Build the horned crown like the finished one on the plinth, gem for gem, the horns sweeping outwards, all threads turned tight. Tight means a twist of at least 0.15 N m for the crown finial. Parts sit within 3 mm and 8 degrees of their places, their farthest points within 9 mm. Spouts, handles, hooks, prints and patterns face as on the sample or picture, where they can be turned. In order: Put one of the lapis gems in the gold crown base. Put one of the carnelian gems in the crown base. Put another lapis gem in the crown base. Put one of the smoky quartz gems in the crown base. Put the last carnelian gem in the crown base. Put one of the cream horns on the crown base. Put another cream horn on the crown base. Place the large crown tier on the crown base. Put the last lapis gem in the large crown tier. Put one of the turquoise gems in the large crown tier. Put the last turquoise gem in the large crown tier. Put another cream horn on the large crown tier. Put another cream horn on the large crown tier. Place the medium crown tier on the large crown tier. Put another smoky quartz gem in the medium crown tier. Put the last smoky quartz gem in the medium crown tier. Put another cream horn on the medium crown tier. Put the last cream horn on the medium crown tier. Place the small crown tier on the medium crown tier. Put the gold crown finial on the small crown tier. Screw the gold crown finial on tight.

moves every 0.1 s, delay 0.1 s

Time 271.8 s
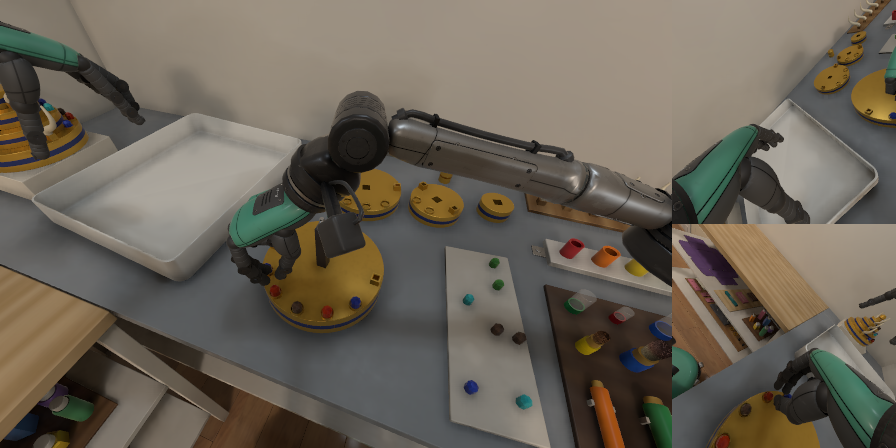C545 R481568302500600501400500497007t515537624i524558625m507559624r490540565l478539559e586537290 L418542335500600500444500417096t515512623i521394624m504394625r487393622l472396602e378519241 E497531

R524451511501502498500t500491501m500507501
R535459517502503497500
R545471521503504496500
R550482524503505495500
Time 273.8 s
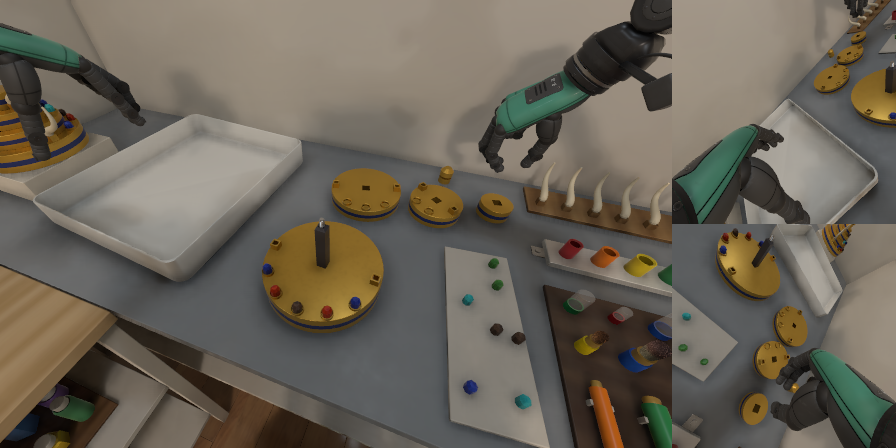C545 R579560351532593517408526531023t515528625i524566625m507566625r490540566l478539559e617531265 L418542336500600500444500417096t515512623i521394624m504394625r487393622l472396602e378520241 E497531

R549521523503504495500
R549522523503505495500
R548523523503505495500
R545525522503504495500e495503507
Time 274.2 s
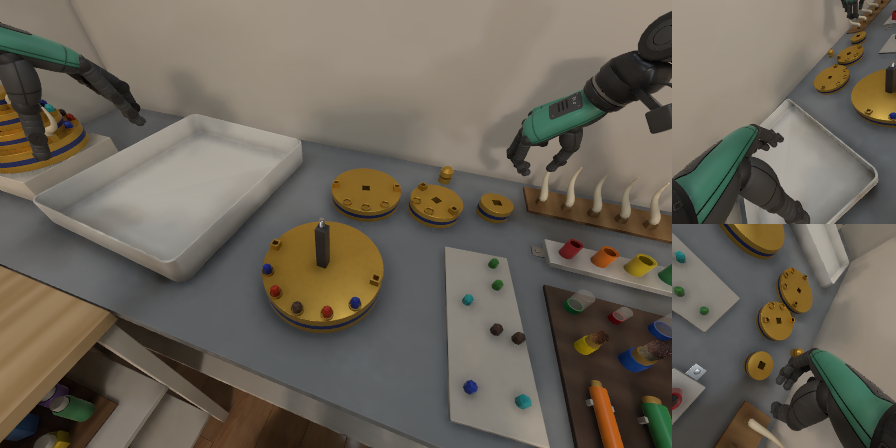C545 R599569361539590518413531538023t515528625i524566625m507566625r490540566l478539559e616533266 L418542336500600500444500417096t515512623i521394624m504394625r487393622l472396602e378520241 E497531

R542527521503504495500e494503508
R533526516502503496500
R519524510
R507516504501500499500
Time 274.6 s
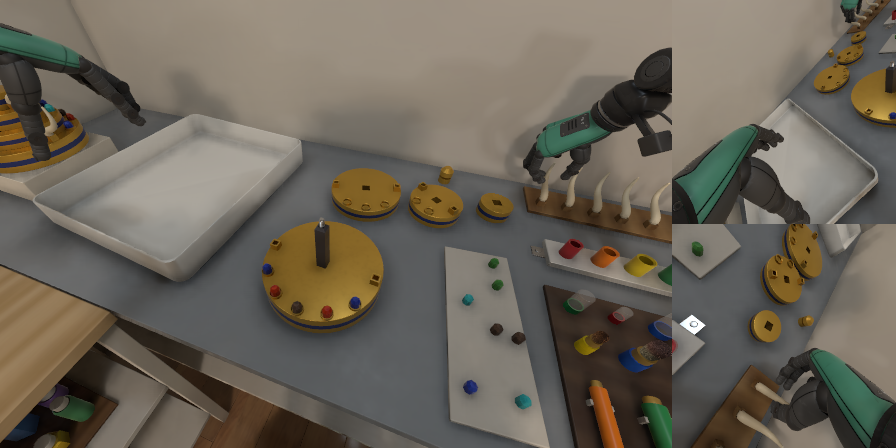C545 R613580368544588518416534542023t515528625i524566625m507566625r490540566l478539559e614535269 L418542336500600500444500417096t515512623i521394624m504394625r487393622l472396602e378519241 E497531

R502507501
hold
hold
R499500500
hold
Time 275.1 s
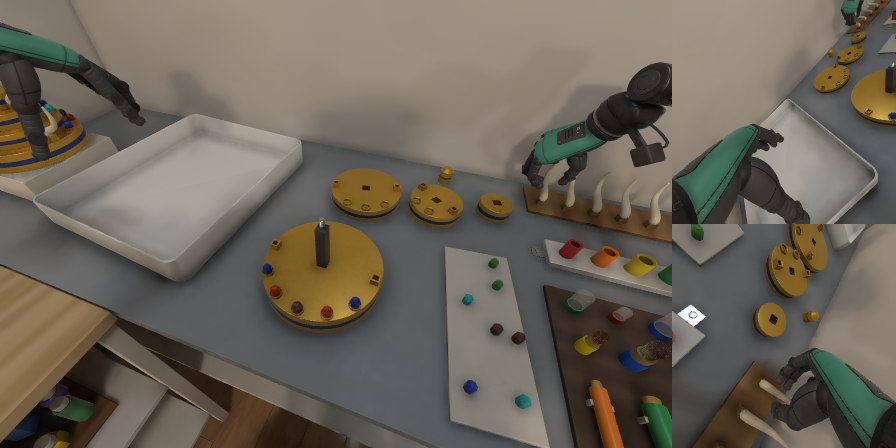C545 R613582368545587519416534542023t515528625i524566625m507566625r490540566l478539559e614535269 L418542336500600500444500417096t515512623i521394624m504394625r487393622l472396602e378519241 E497531

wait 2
R500505500500501500500
R500511500t500505500i500499501m500497500
R500514500500501499500t500508500i500496501m500495500
R500511500m500495500
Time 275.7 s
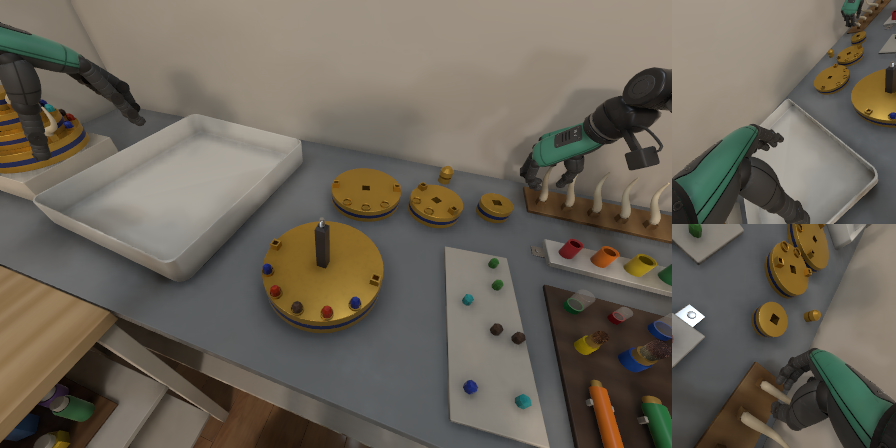C545 R613585368545587518416534543020t515530625i524566626m507564625r490540566l478539559e614537269 L418542336500600500444500417096t515512623i521394624m504394625r487393622l472396602e378520241 E497531

R500507500t500506500i500493500m500495500
Rt500506500i500493500m500495500
Rt500506500i500493500m500494500
Rt500503499i500497499m500499499
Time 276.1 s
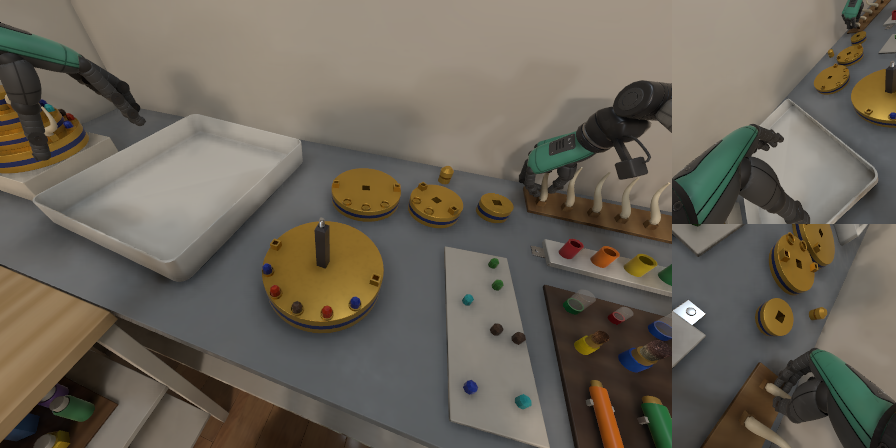C545 R613587368546587518417535543009t515536625i524559626m507559626r490540566l478539559e613537269 L418542336500600500444500417096t515512623i521394624m504394625r487393622l472396602e378519241 E497531

Rt501511496i499494498m499496498r500500499l501500499
Rt502519492i498492496m499494496r500500497l501500497
Rt503523491i497489496m499491496
Ri498489495r500500497
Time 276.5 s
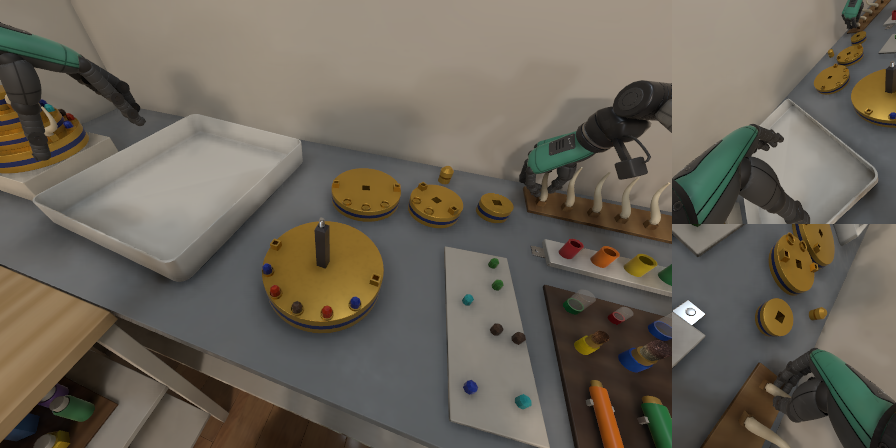C545 R613587368546587518417535543006t515537625i524558626m506558625r490540564l479539558e613537269 L418542336500600500444500417096t515512623i521394624m504394625r487393622l472396602e378519241 E497531

Rt503520492r500500497l501500498
Rl501501498
Rr500500497l500501498
Rm500491495r500500497l500500498
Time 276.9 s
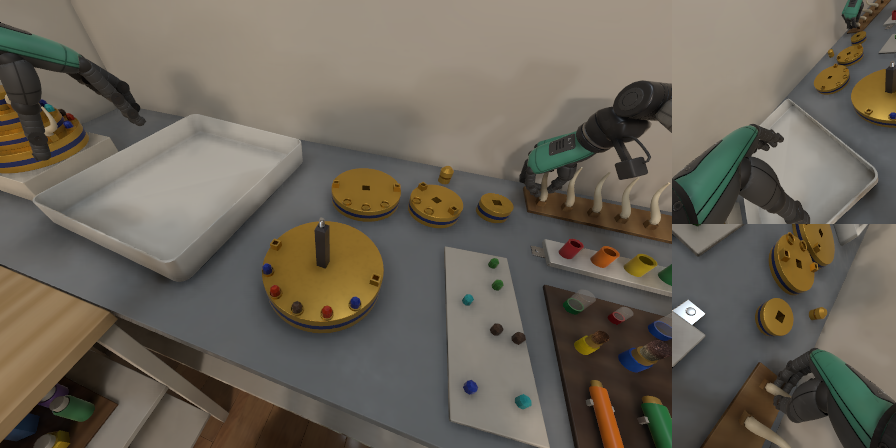C545 R613587368546587518417535543006t515538624i525558625m506558625r490540561l479540555e613537269 L418542336500600500444500417096t515512623i521394624m504394625r487393622l472396602e378519241 E497531

hold
Rr500501497l500501498
hold
hold
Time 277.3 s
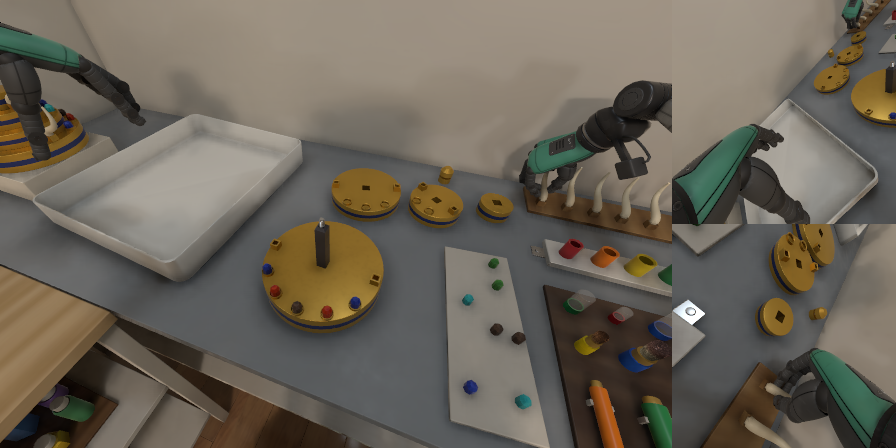C545 R613587368546587518417535543006t515538624i525558625m507558625r490541558l479540553e613537269 L418542336500600500444500417096t515512623i521394624m504394625r487393622l472396602e378519241 E497531

R500490499m499491496r499501499l500501499
R498480499
R492468495500502500500
R483465489500503500500i497489496r500501499l500500499
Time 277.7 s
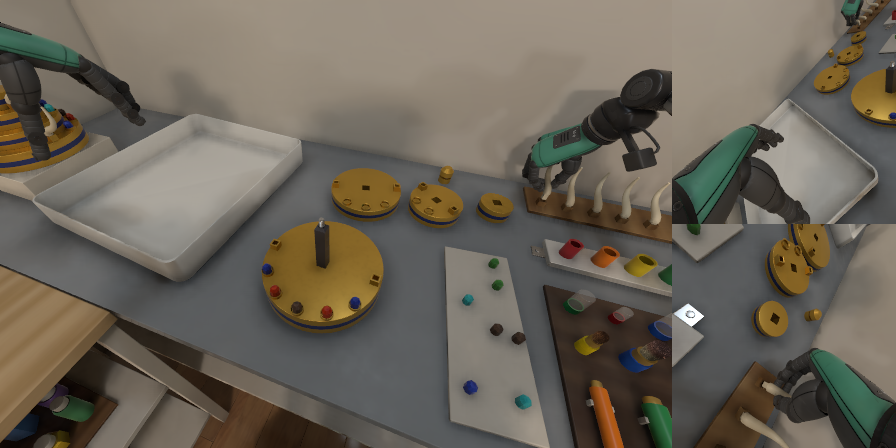C545 R612581368546587518417535544006t515538624i525558625m507558625r490542557l478542552e614535269 L418542336500600500444500417096t515512623i521394624m504394625r487393622l472396602e378519241 E497531

R470472481500506500500
R459485474500508500500
R453493470500509500500e511495484
R451496469500510500500
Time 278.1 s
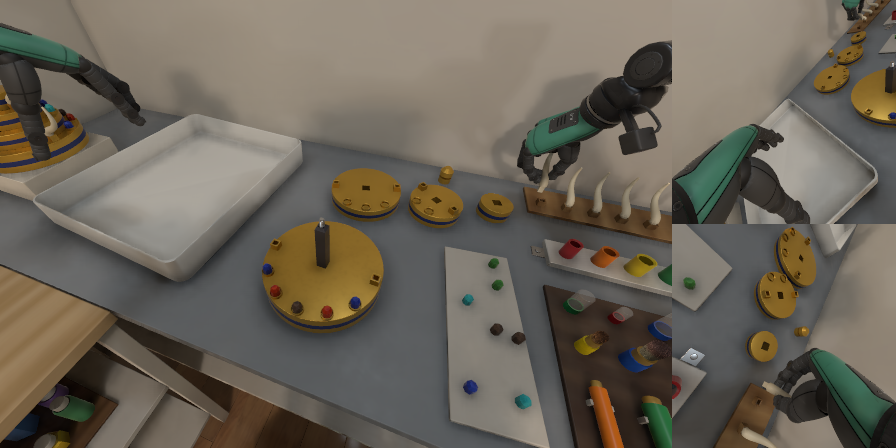C545 R597573358548587514422535552006t515538624i524558625m507558625r490542556l478542551e619533263 L418542336500600500444500417096t515512623i521394624m504394625r487393622l472396602e378519241 E497531

R451497470500511500500
R451497470500512500500
R451496471500514500500
R452496471500517500500
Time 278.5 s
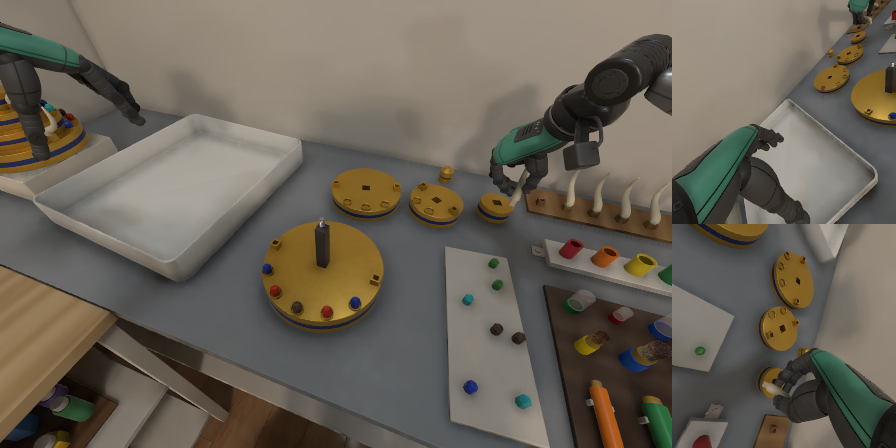C545 R580571347550587507430535562006t515538624i524558625m507558625r490542556l478542551e620533261 L418542336500600500444500417096t515512623i521394624m504394625r487393622l472396602e378519241 E497531

R455497473500519500500
R459497476500519500500e488497518
R463497479500519499500
R466496480500520499500
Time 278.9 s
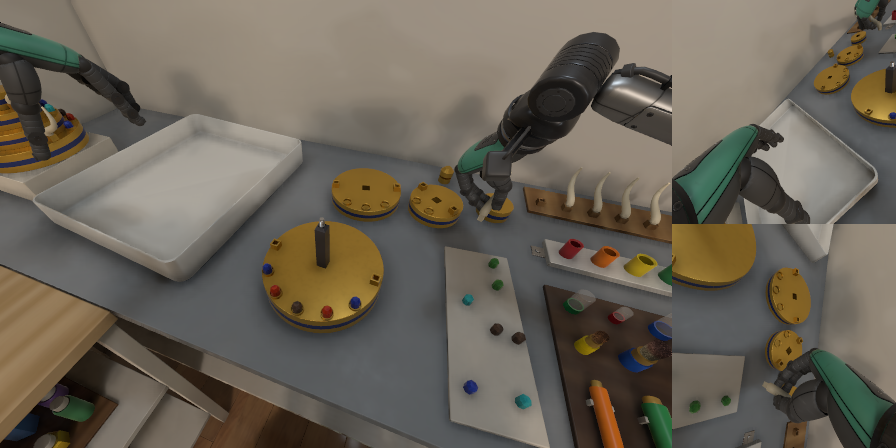C545 R563570335550586495448535578006t515538624i524558625m507558625r490542556l478542551e616532266 L418542336500600500444500417096t515512623i521394624m504394625r487393622l472396602e378519241 E497531

R468497481500520500500
R471497483500519500500
R473498484500519499500
R474498485500519499500e478497521
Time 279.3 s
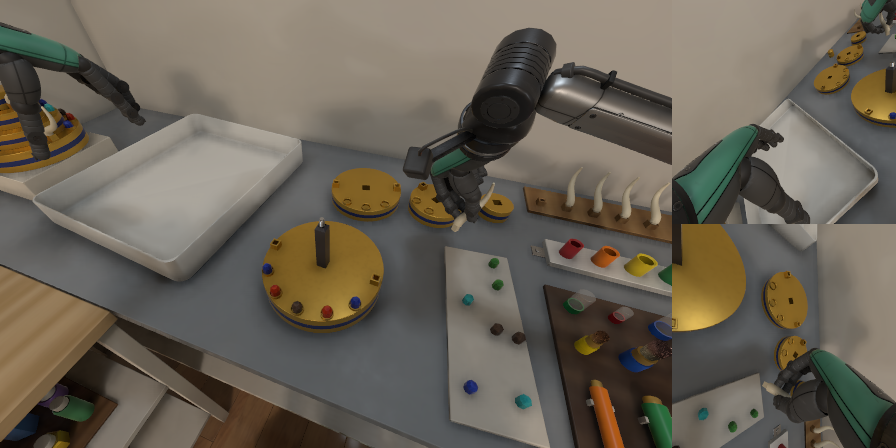C545 R550569327548586482471535589006t515538624i524558625m507558625r490542556l478542551e610532274 L418542335500600500444500417096t515512623i521394624m504394625r487393622l472396602e378519241 E497531

R475498485500519499500e479492519
R477497486500519499500e480488517
R477498486500519499500e479487516
R477498486500519499500e478486515
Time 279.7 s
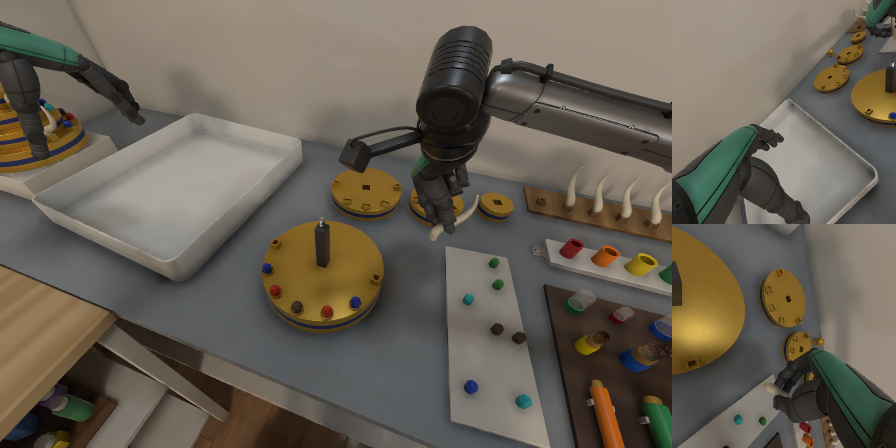C546 R539568320542585468499535594006t515538624i524558625m507558625r490542556l478542551e599528283 L418542335500600500444500417096t515512623i521394624m504394625r487393622l472396602e378519241 E497531

R476499486500519500500e478483513
R476499486500520500500e477479512
R476500485500520499500e476478511
R476502485500520499500e474479510
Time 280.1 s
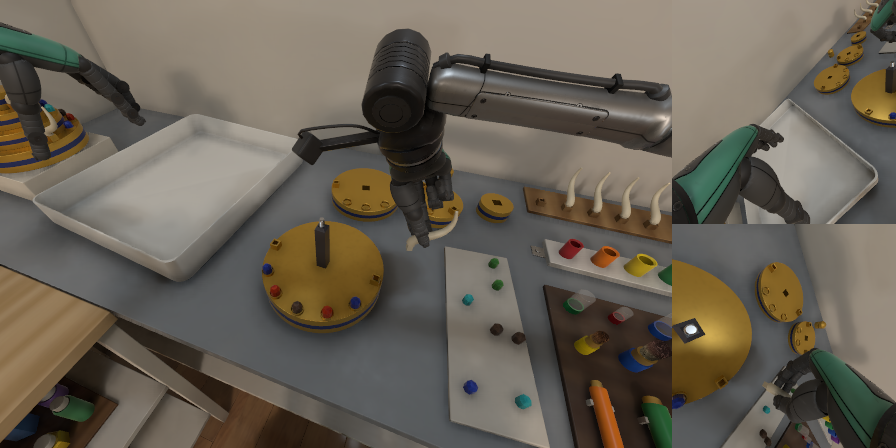C545 R530568314533585459522535591006t515538624i524558625m507558625r490542556l478542551e592523287 L418542335500600500444500417096t515512623i521394624m504394625r487393622l472396602e378519241 E497531

R476504485501520499500e476482508
R478507486501519500500e476486507
R484512489500514500500e484489504
R490515494500508500500e489491502
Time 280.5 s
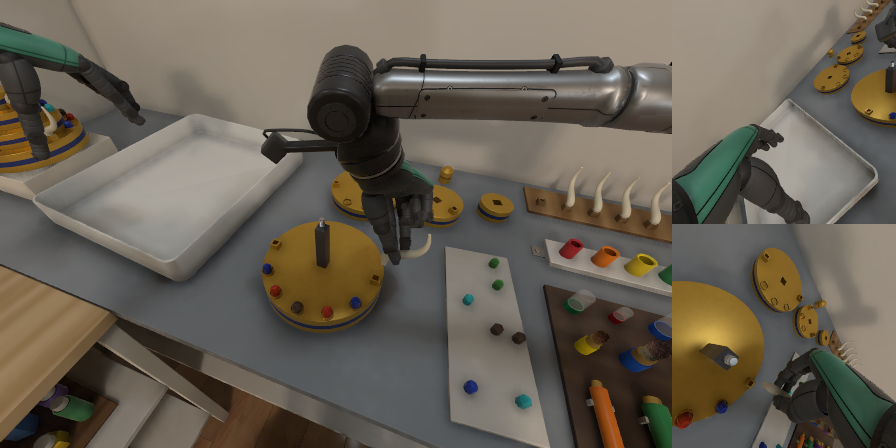C545 R520572308522585451547534581006t515538624i524558625m507558625r490542556l478542551e581515291 L418542336500600500444500417096t515512623i521394624m504394625r487393622l472396602e378519242 E497531

R496511498e494495501
hold
hold
hold
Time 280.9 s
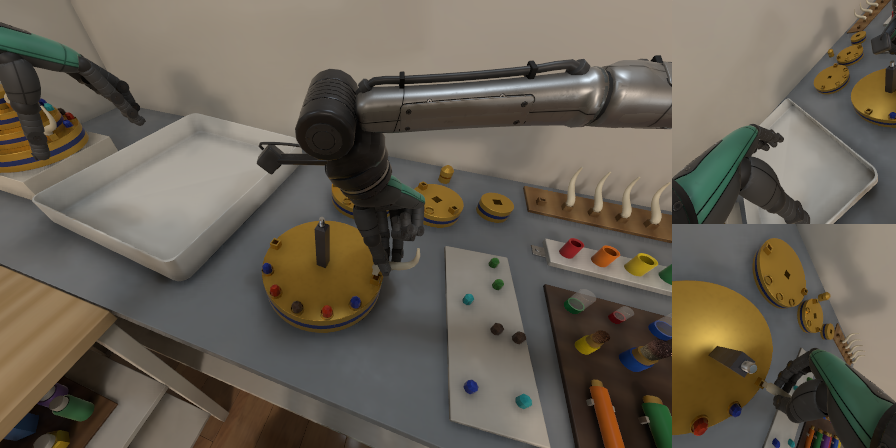C546 R519574307521585451550534580006t515538624i524558625m507558625r490542556l478542551e579513291 L418542335500600500444500417096t515512623i521394624m504394625r487393622l472396602e378519241 E497531

hold
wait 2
R501502499499501500500
R501505498499502499500e498497500
R501506499499502498500e494493500
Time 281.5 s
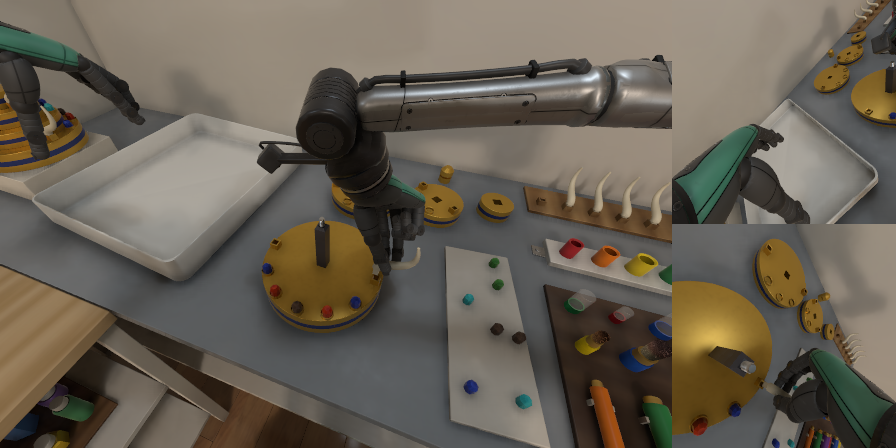C546 R519575307520584450550535579006t515538624i524558625m507558625r490542556l478542551e579513291 L418542335500600500444500417096t515512623i521394624m504394625r487393622l472396602e378519241 E497531

R500505500499502497500e494492500
Re496495500
hold
hold
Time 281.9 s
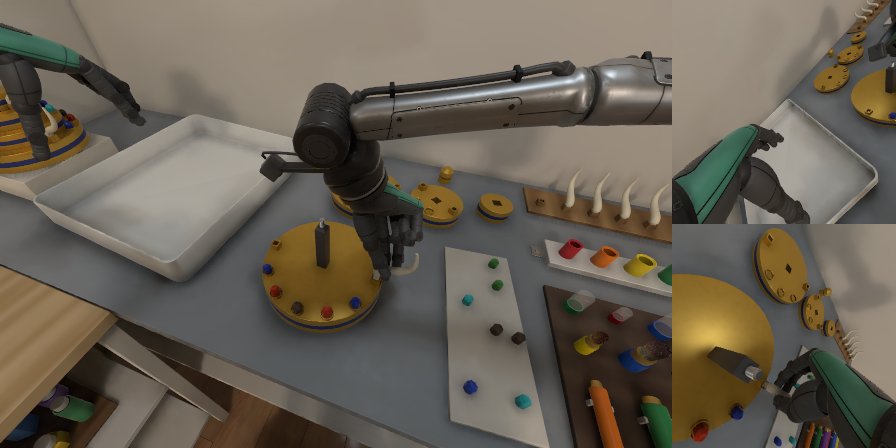C545 R520577307522583449553534578006t515538624i524558625m507558625r490542556l478542551e577511292 L418542336500600500444500417096t515512623i521394624m504394625r487393622l472396602e378520242 E497531

hold
hold
R499502500499501498500
R498504500498502496500e489496502
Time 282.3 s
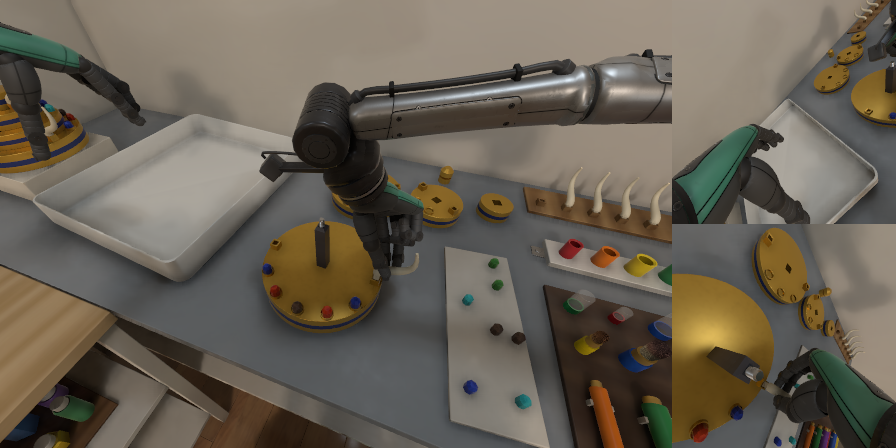C545 R519577307522583448553534577006t515538624i524558625m507558625r490542556l478542551e576511292 L418542336500600500444500417096t515512623i521394624m504394625r487393622l472396602e378520241 E497531

R498506500498502494500e484492502
R498506501499502494500e484493502
R498508500498502495500e486496502
R498509500498502496500t505521492i498491497r500501500e486497502
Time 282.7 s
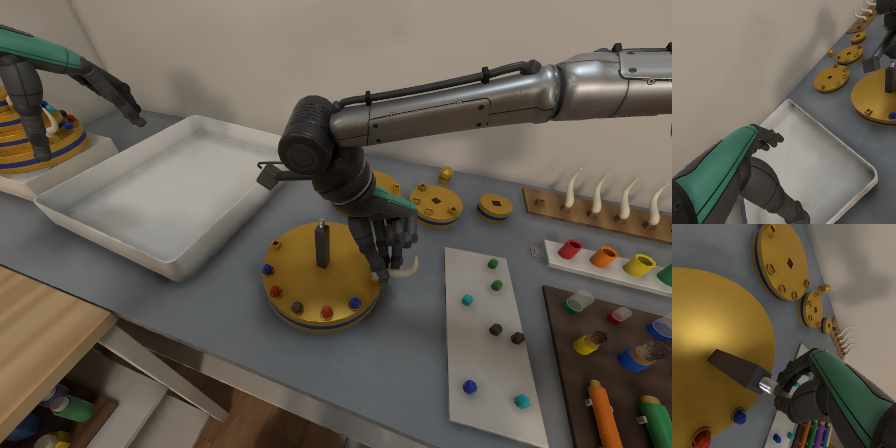C545 R519579307527579446558532575005t513537624i523557625m507558625r490542556l478542551e570509293 L418543336500600500444500417096t515512623i521394624m504394625r487393622l472396602e378520242 E497531

R498509501498501496500e486498502
R498509500499501496500e488500502
R498506500e491499501
hold
